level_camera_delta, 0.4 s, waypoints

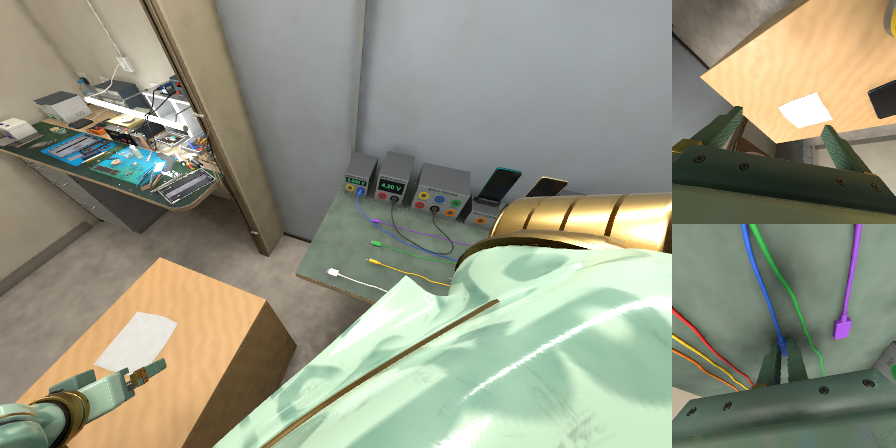R 609 644 305, 37 92 -14, 34 0 94, 10. L -398 515 30, -19 91 36, -88 1 -48, 110. Base. Head -40 51. Camera 659, 0 78 63, 100 0 0

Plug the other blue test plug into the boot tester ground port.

R500467501500499500490 L500500500501501499500 B500500500
